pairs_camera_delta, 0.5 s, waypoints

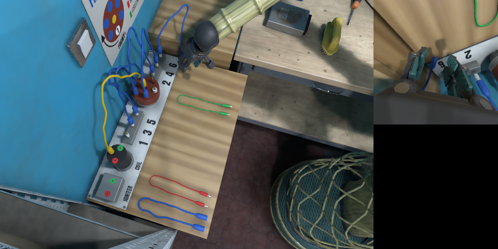R 7 -249 1037, -25 15 96, -86 41 -29, 48. Camera 953, 2 -36 -93

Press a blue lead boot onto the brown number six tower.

position x=-2 y=+4 z=+5 rotation rx=-2.0 ry=+0.3 rz=+0.7
